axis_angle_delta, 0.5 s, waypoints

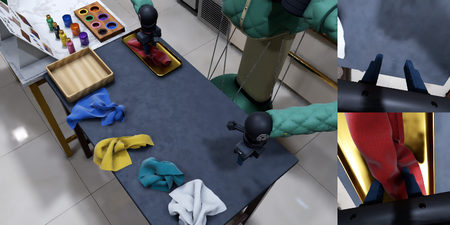R 569 -143 20, 0 0 -100, 99 13 0, 34. L 590 600 106, 0 0 -100, -99 -12 0, 42. Base. Camera 1094 902 1104, -30 -50 -81, -86 52 0

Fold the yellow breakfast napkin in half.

right position: 0.0 0.1 0.5; rotation: 0.77 -0.50 -0.41 0.4; gripper: 4.4
left position: -0.1 0.0 0.0
